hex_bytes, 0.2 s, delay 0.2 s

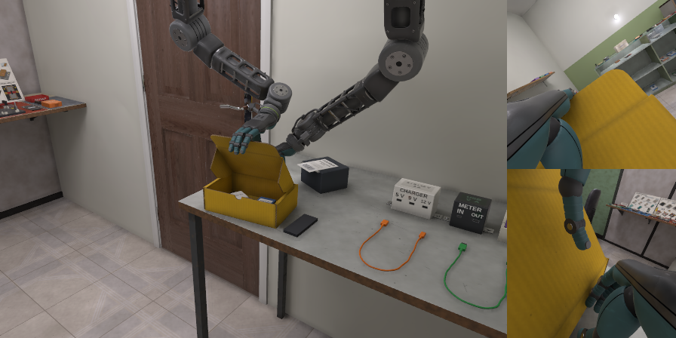R 44 490 1103, -18 93 -33, -95 -7 32, 30, tips 15 24 124, 21 69 126, 5 69 125, -13 70 122. L -20 372 1003, -19 92 -35, 42 40 81, 96, tips 15 36 107, 21 -132 104, 4 -130 108, -13 -131 104. Base. Camera 539, 0 37 93, 100 0 0

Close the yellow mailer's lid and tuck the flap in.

800800800800800800AF48008008008008008008008008008008008008037FB92A58280580100080080080080080880C800800800800800800800800800
